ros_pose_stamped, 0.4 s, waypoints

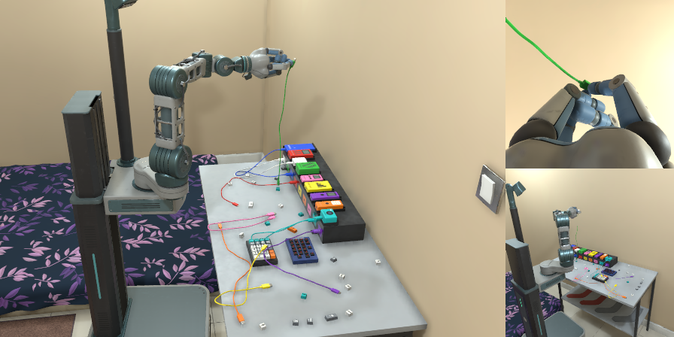R 569 163 585, 95 30 -4, 4 1 100, 0, tips 0 21 128, 9 0 152, 0 -19 95, -9 0 152. Base. Camera 322 -1707 1115, 6 89 -46, 100 -6 2
pose: {position: {x: 0.5694, y: 0.1631, z: 0.5849}, orientation: {x: 0.424, y: 0.582, z: 0.560, w: 0.410}}
gripper: {position: 0.0000}
thumb: {thumb_x: 0.0000, thumb_y: 0.0215, thumb_z: 0.1280}
index: {index_x: 0.0088, index_y: 0.0000, index_z: 0.1523}
middle: {middle_x: 0.0000, middle_y: -0.0186, middle_z: 0.0953}
ring: {ring_x: -0.0094, ring_y: 0.0000, ring_z: 0.1518}
base: {forward: 0.0000, left: 0.0000, turn_left: 0.000}

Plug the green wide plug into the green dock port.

pose: {position: {x: 0.5136, y: 0.1646, z: 0.4603}, orientation: {x: 0.508, y: 0.688, z: 0.416, w: 0.308}}
thumb: {thumb_x: 0.0000, thumb_y: 0.0274, thumb_z: 0.1216}
index: {index_x: -0.0079, index_y: 0.0000, index_z: 0.1406}
middle: {middle_x: 0.0000, middle_y: -0.0233, middle_z: 0.0980}
ring: {ring_x: 0.0068, ring_y: 0.0000, ring_z: 0.1406}
base: {forward: 0.0002, left: 0.0000, turn_left: 0.000}
